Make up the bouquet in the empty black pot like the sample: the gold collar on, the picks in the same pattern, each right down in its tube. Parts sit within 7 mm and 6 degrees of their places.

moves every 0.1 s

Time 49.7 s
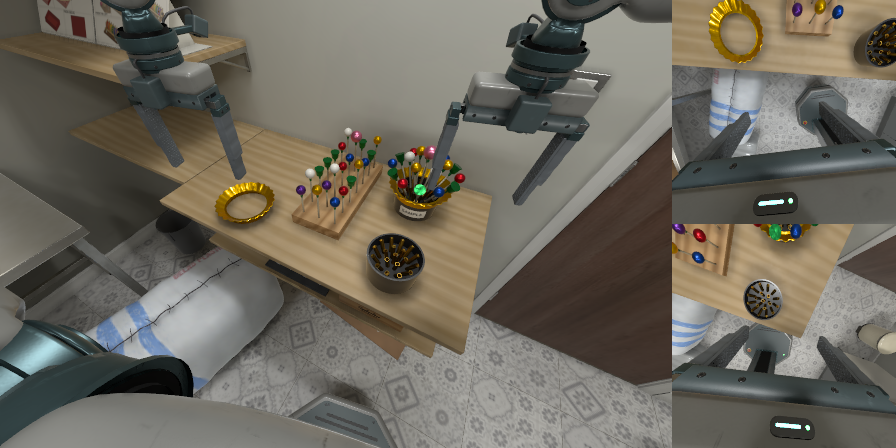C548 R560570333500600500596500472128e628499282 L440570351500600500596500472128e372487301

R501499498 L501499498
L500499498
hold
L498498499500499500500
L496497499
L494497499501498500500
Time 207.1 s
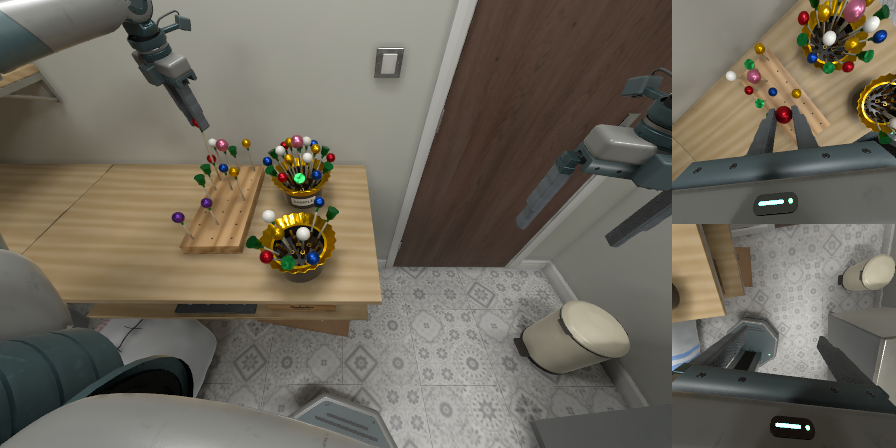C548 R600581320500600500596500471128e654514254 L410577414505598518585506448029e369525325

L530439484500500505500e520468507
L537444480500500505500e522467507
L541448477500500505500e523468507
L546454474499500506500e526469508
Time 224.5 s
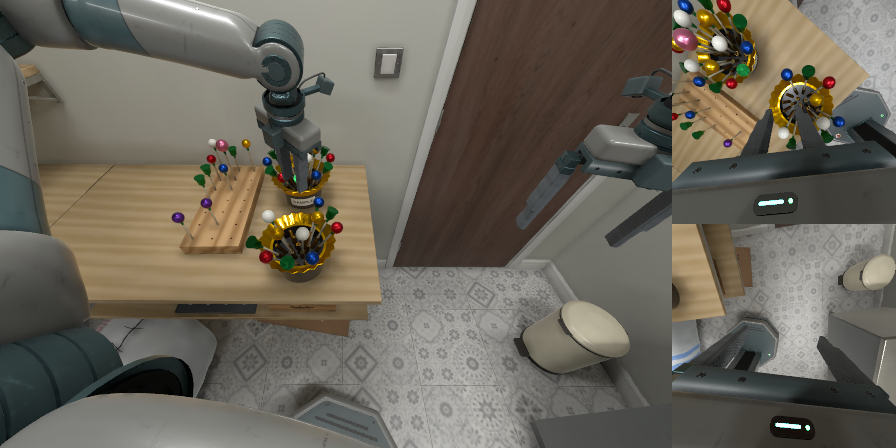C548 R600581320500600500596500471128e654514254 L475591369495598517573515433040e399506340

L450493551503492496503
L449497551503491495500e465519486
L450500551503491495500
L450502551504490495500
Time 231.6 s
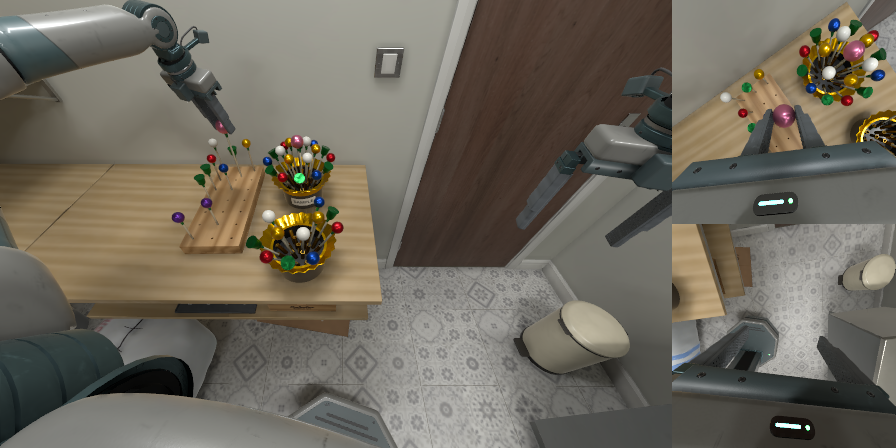C548 R600581320500600500596500471128e654514254 L422587423514594530589502454040e372526328

L546491444500515499500e486498485
L546493444500516499500e489498488
L546494443500516499500
L545496443499517500500
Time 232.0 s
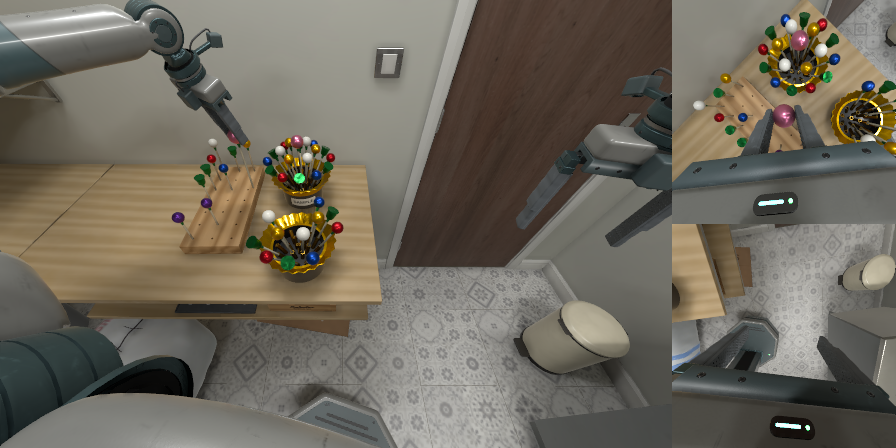C548 R600581320500600500596500471128e654514254 L437585405519594528579502439040e367525323

L545497443499517500500
L545498443499517500500e500496498
L546499443500516500500e502495500
L546500443500515500500e505493503
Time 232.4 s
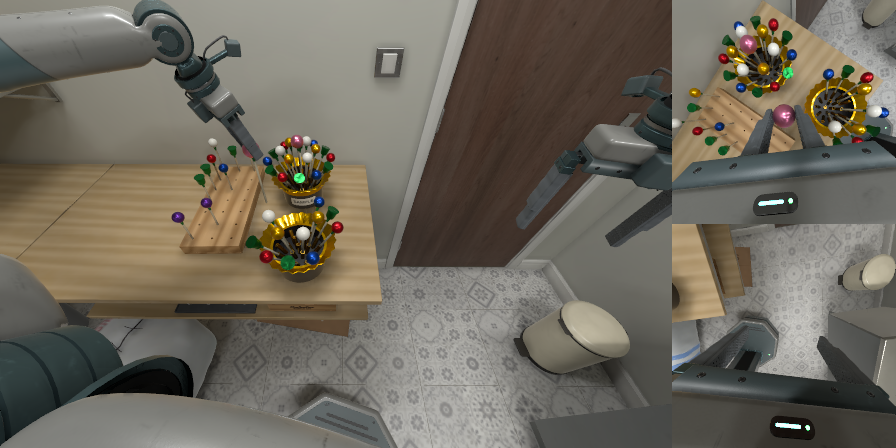C548 R600581320500600500596500471128e654514254 L452584386523594525566503425040e366524321

L546501443500514500500e507491505
L545503443499514499500
L544505444499513499500
L541508448499511499500
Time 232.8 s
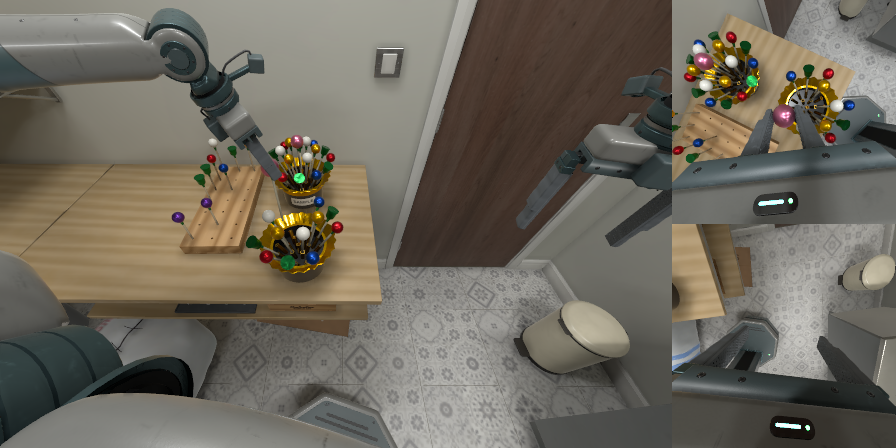C548 R600581320500600500596500471128e654514254 L466585368527594521554503416040e368521323

L537511454499509500500
L528515465500506500500
L518517477500504500500e511498511
L509513487e507500507
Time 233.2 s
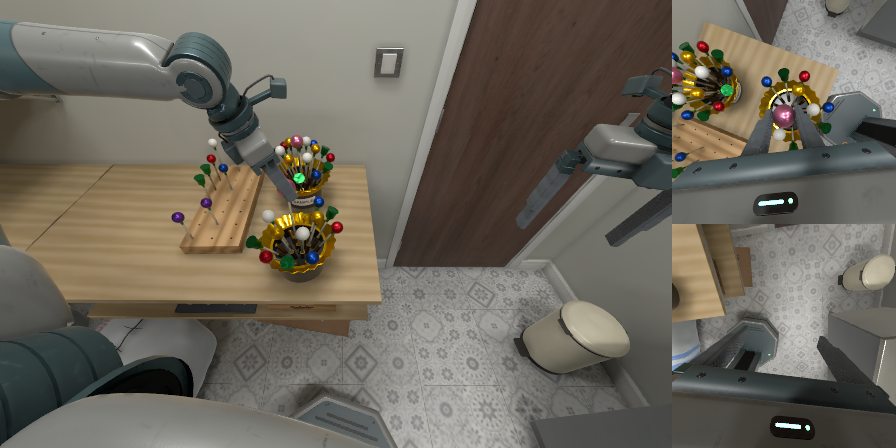C548 R600581320500600500596500471128e653514254 L475591357528594519548504412040e373520327

L503507494499501499500e501500502
hold
hold
hold
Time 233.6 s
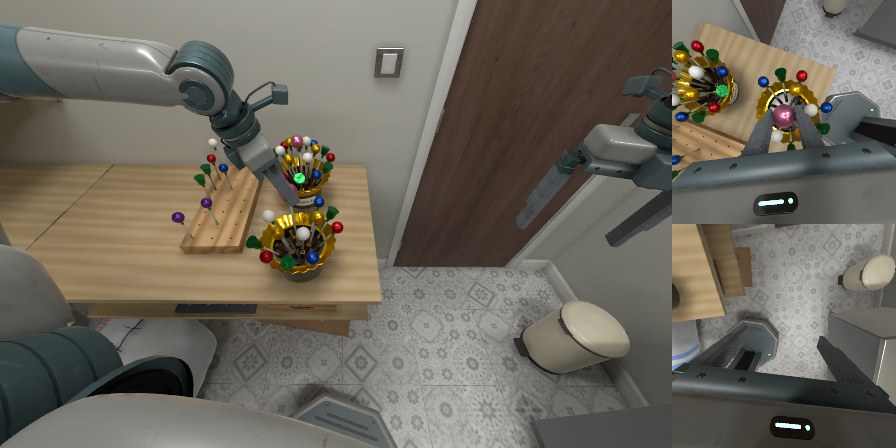C548 R600581320500600500596500471128e654514254 L475592357529594518548503412040e373519327

hold
L500500500
L499501501
L499503500
L499504500
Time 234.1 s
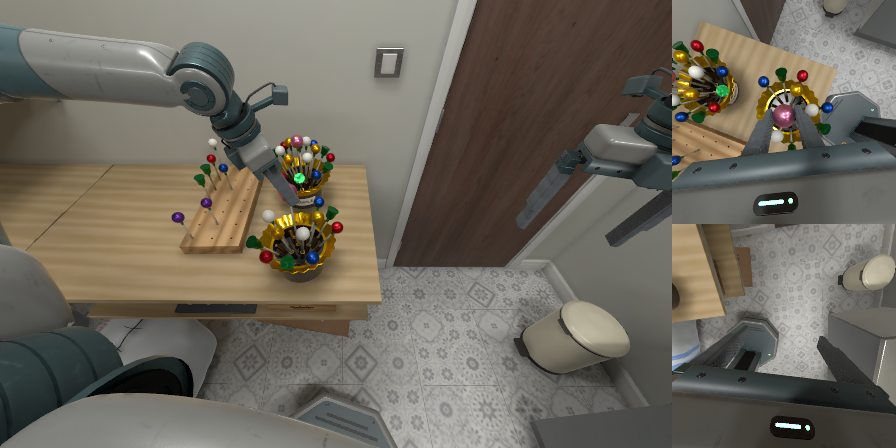C548 R600581320500600500596500471128e654514254 L475593357529594518548503412040e373520327

L500508499
L500512499
L500518499
L500523499
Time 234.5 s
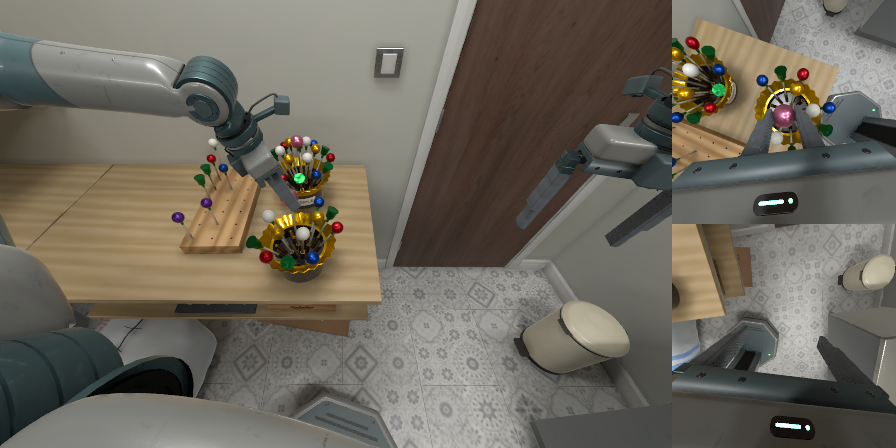C548 R600581320500600500596500471128e654514254 L475597357529594518548503412040e373522328

L499524499
L500522498
L500514498
L500507498
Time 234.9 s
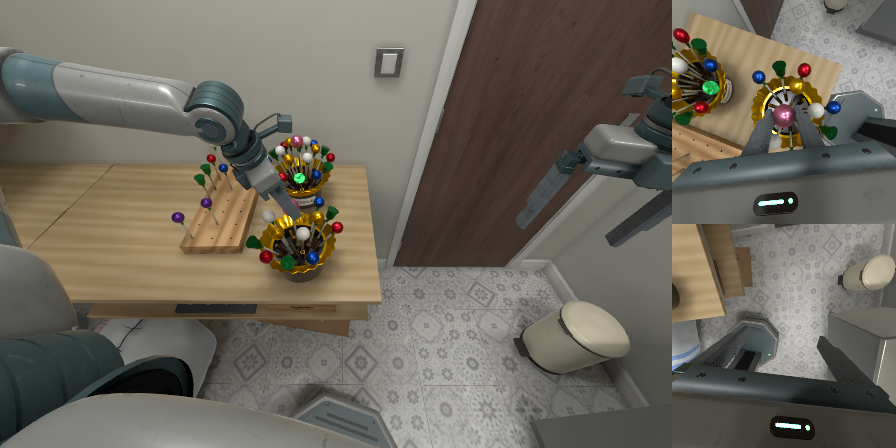C548 R600581320500600500596500471128e654514254 L475604357529594518548503412040e374525330

hold
hold
hold
hold
L499499499500500500511
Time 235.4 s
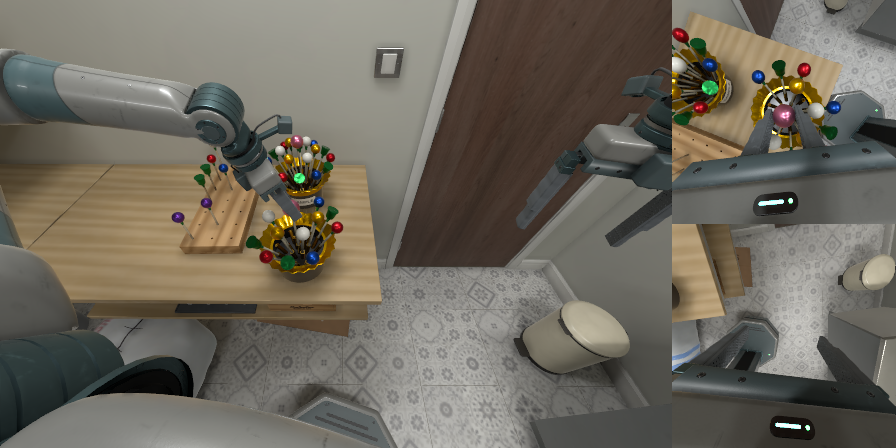C548 R600581320500600500596500471128e654514254 L475604357529594518548503412040e374526330

hold
hold
L500499499
L499496499
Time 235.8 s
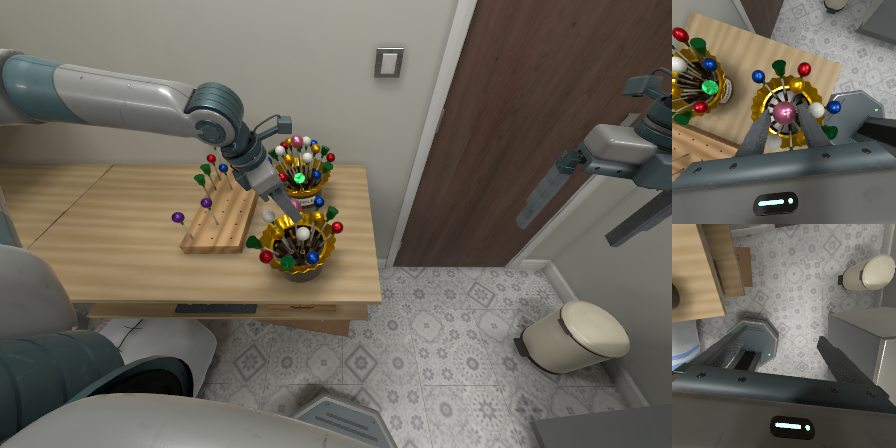C548 R600581320500600500596500471128e654514254 L475604357529594518548503412051e373526330

L494480496501499500500
L486462496501498500500e487488483
L474453504501496500500e479489475
L464455516501493499500e476496472
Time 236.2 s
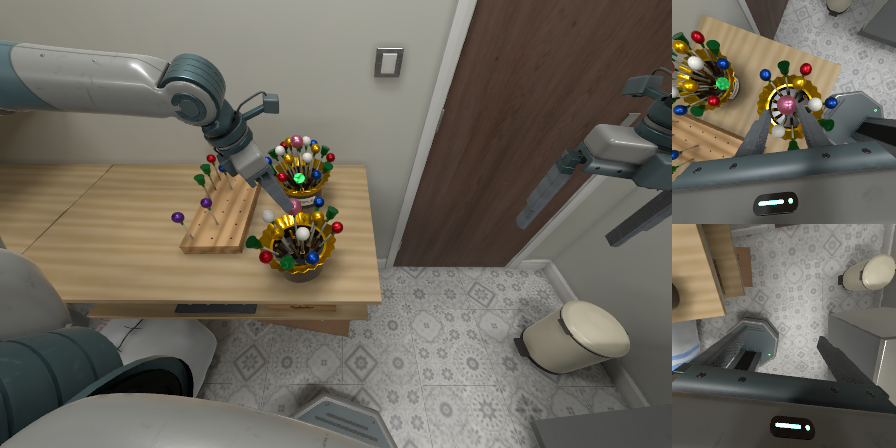C548 R599581320500600500596500471128e653514254 L470593357528594520550504414051e369523325

L456467531500490499500e475505474
L453479542501488499500
L452490549501487499500
L453496552501486499497
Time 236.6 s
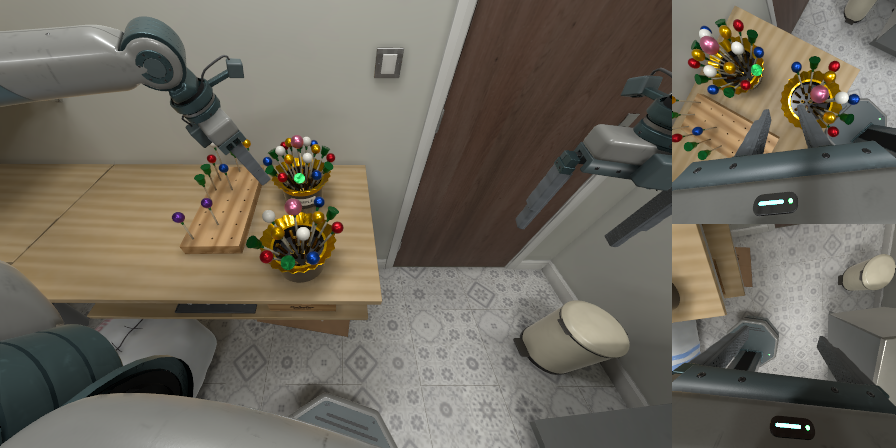C548 R600581320500600500596500471128e654514254 L457586369527593524560503420051e362526317

L454501553502484499500
L455504554502483499500e496507497
L456507554503482499500
L456508555503482499500
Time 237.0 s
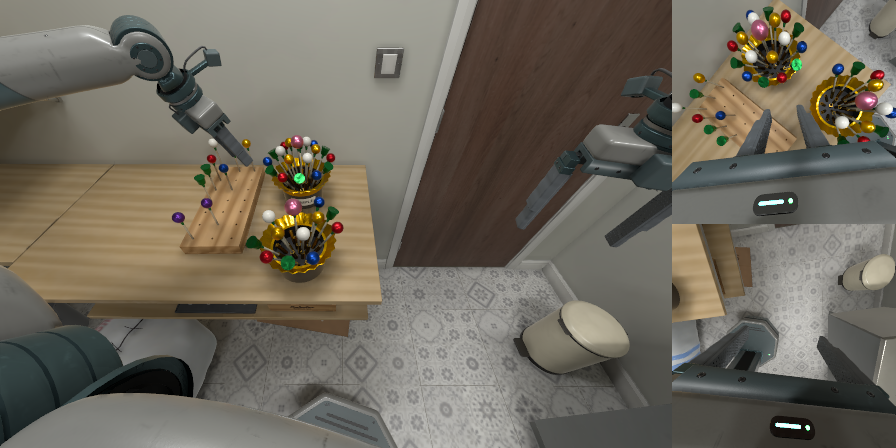C548 R600581320500600500596500471128e654514254 L440588390524592530575502434048e359530315

L456510555502482499500
L457511556502482499497
L458512556502481499500e510500513
L458513556503481500500e512499515
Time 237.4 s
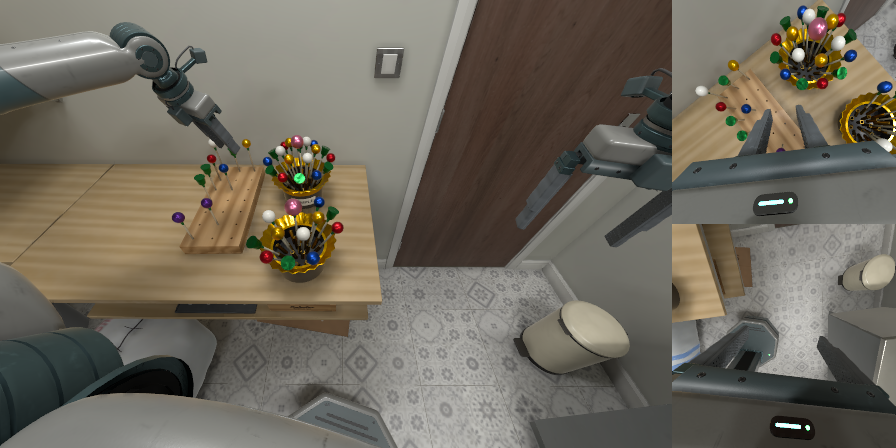C548 R600581320500600500596500471128e654514254 L426592409518592536587501451045e360531317

L458514555503481500500e514499517
L459514555503482500497e517501521
L459515555503482499496e520501524
L460516555503483499500
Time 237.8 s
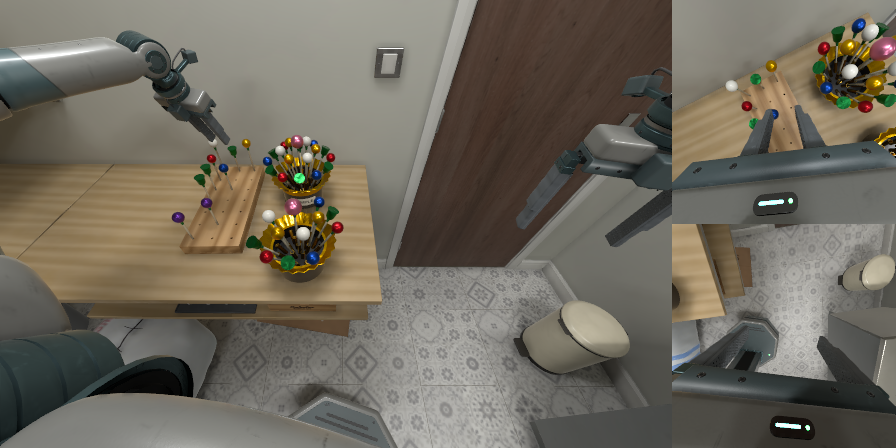C548 R600581320500600500596500471128e654514254 L412597427511591541595501470041e365531322

L460517555503484499500
L461518555503485499500
L462519555502486500500
L462520554502487500503
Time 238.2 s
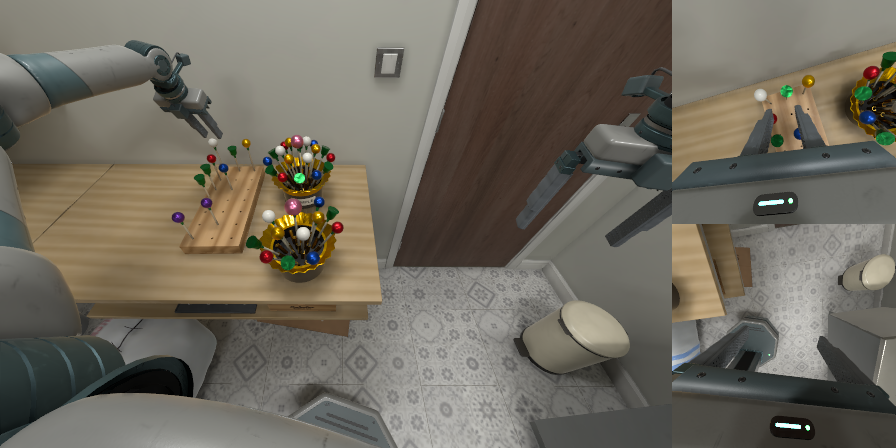C548 R600581320500600500596500471128e654514254 L400602443507590543599500485041e373534332

L465520550502489500500
L469519545502491500500
L479515533502494500500
L489509518
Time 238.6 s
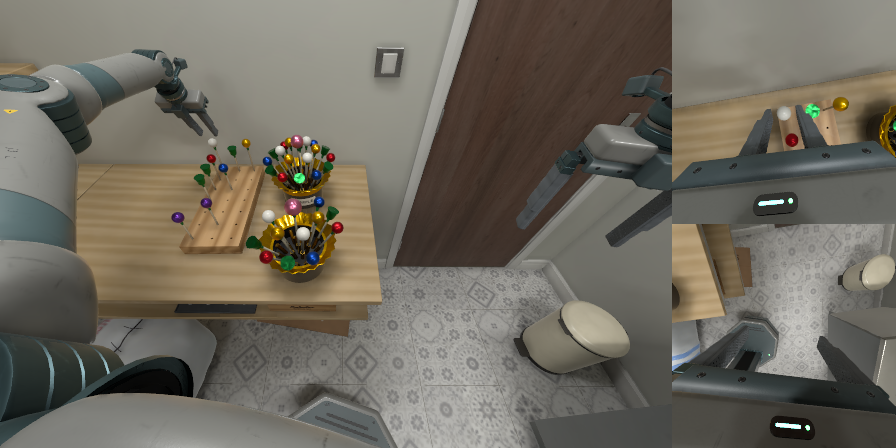C548 R600581320500600500596500471128e654514253 L388610460502590544600499496044e387541343

hold
hold
hold
hold
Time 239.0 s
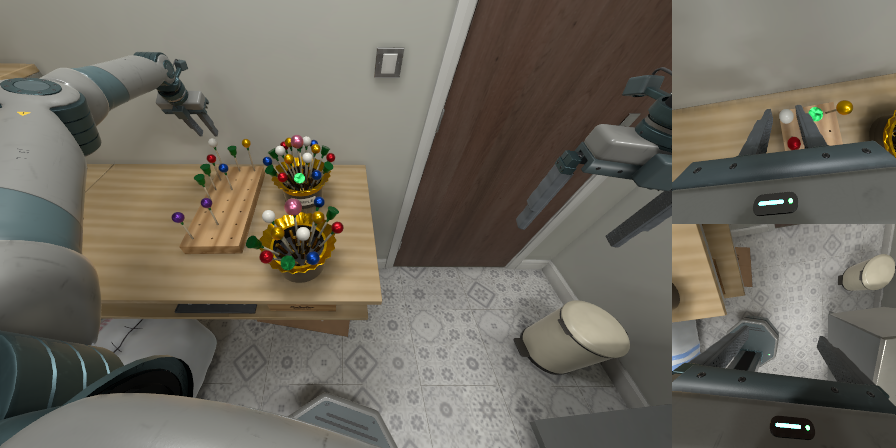C548 R600581320500600500596500471128e654514253 L387610461502589545600500497044e390543345

hold
hold
L502498498
L502498498
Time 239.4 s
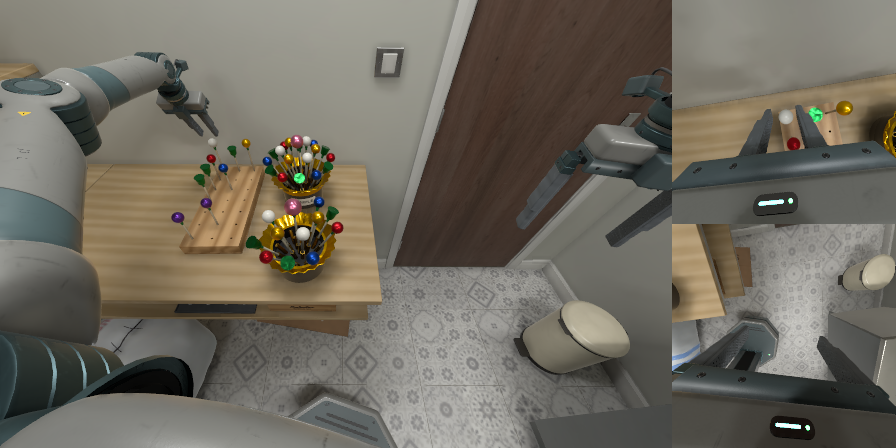C548 R600581320500600500596500471128e654514253 L388610461502589545600500497044e390543345

hold
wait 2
L501513498e506505503
L501526499
L501532498
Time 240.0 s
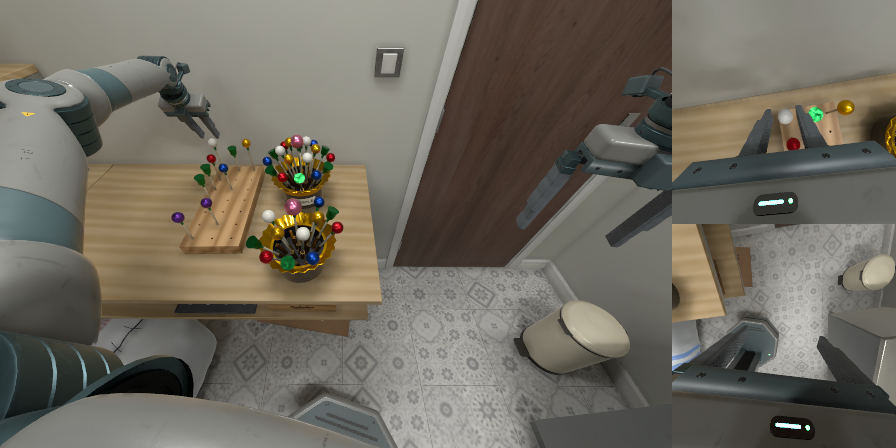C548 R600581320500600500596500471128e654514253 L388614461502589545600500497044e390544345

L501527499
L501516498
hold
hold
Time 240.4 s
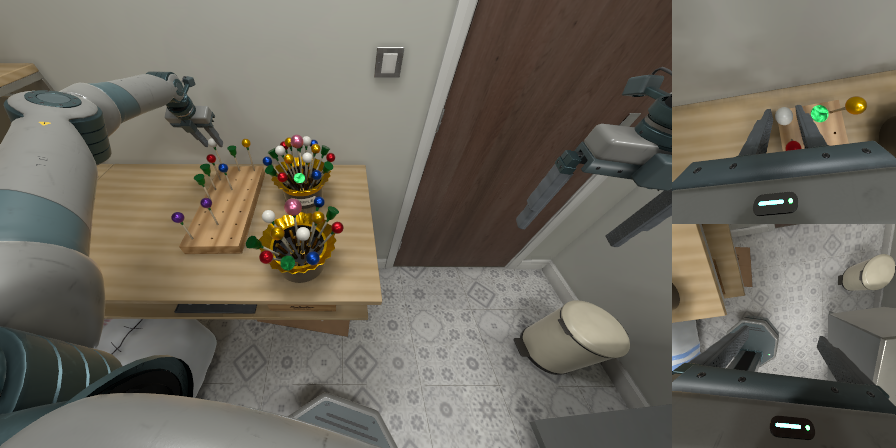C548 R600581320500600500596500471128e654514253 L388621461502589545600500497044e391548346

L500498498500500500497
L500498498500500500496
hold
L501499498501500500497
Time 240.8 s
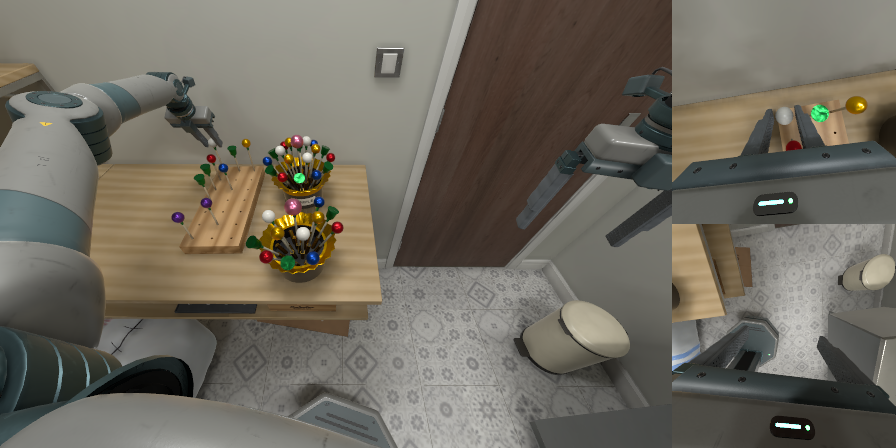C548 R600581320500600500596500471128e654514253 L388621461502589545600500497040e391548346

hold
L501498498500500500497
hold
L501498498500500500497
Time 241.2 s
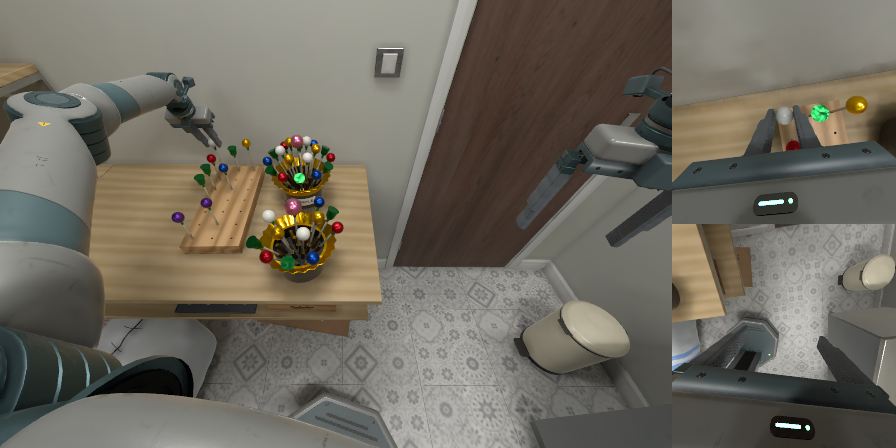C548 R600581320500600500596500471128e654514253 L388621461502589545600500497034e391548346

hold
L500498498500500500497
L500498498
hold
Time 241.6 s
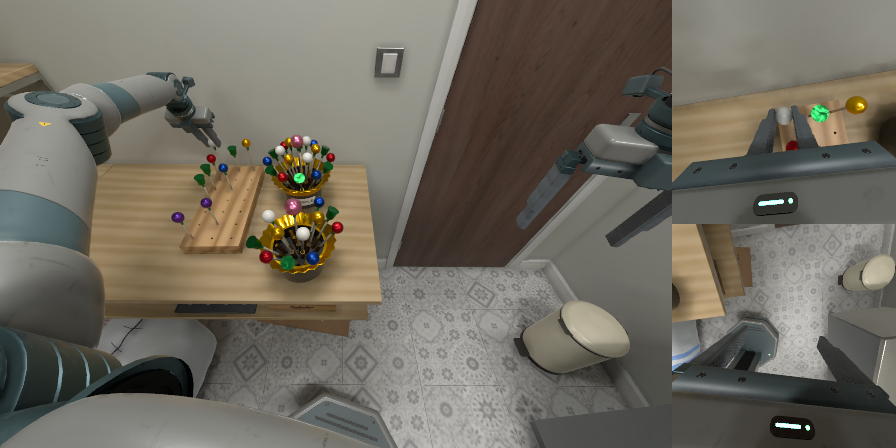C548 R600581320500600500596500471128e654514253 L388621461502589545600499497029e391548346

hold
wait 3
L500498497
hold
hold
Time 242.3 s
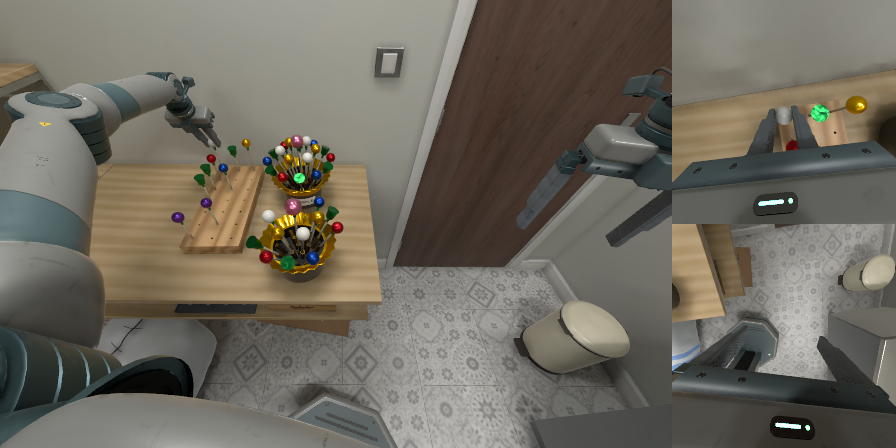C548 R600581320500600500596500471128e654514253 L388621461502589545600500497029e391548346

hold
L500482498
L501466498
L505449494
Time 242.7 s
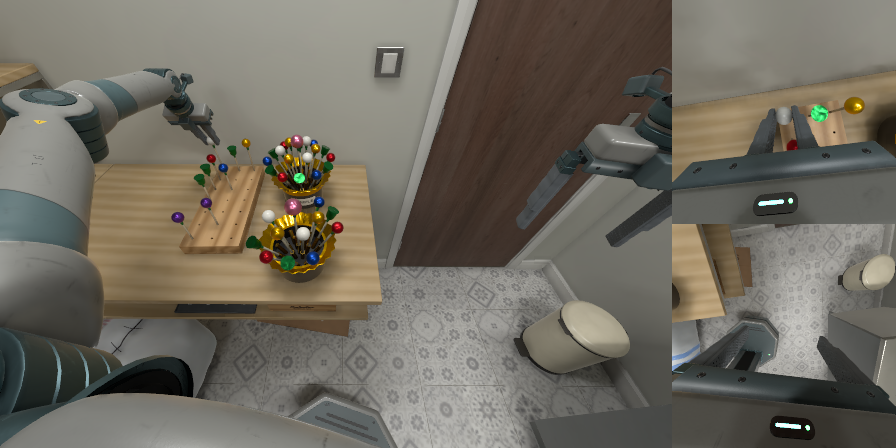C548 R600581320500600500596500471128e654514253 L388617461502589545600499497029e390546345

L512445488500500501500e491468491
L525452476e481464485
L536464465499500502500
L546475456498500502500
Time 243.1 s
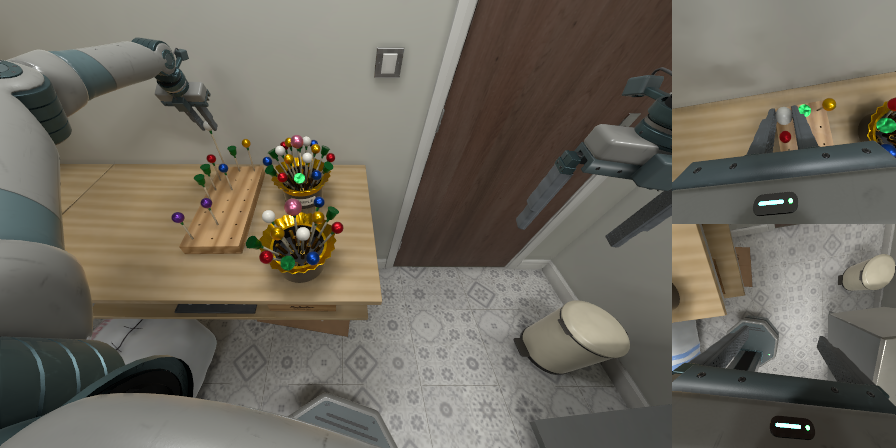C548 R600581320500600500596500471128e654514253 L394602455501589545600501497029e384534340

L550481453497500502500
L553484452497500502500
L554486452496500502500
L555487452496500502500
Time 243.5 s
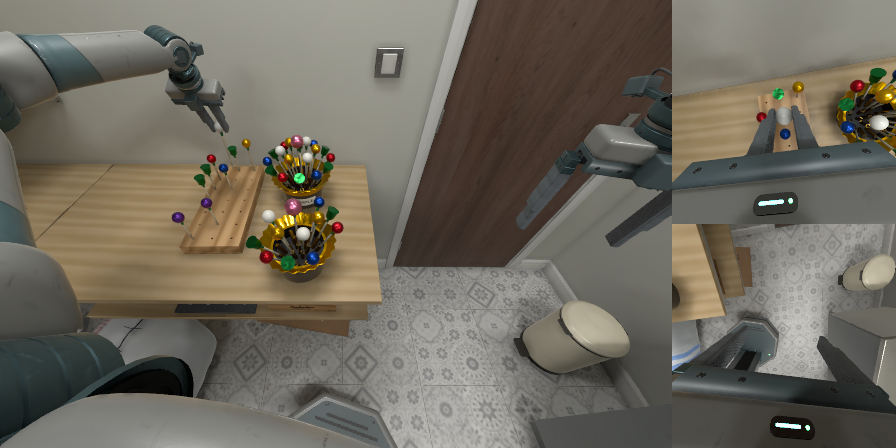C548 R600581320500600500596500471128e654514254 L411596440498590543600504497029e377527333

L555488452496500502500
L555489452496500502500
L554490452496500503500
L555491452496500503500
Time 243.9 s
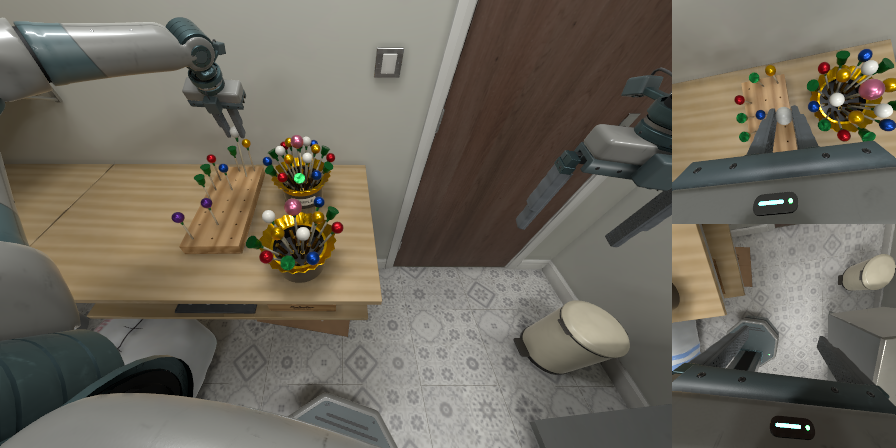C548 R600581320500600500596500471128e654514254 L428592425495592540600506497029e377523332

L555492451495501503500e519483509
L555494451495501502500e523482511
L555494451495500502500e526481512
L554496451496500502500e529483514
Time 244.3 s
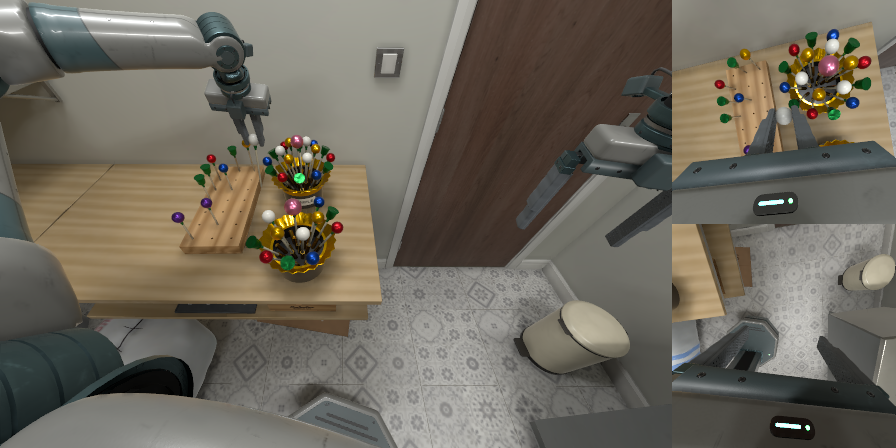C548 R600581320500600500596500471128e654514254 L446590409492593536599510497029e383517335

L554496451496500503500e532482515
L553498450e535482515
L553500449496500502500e538482515
L552503449497500502500
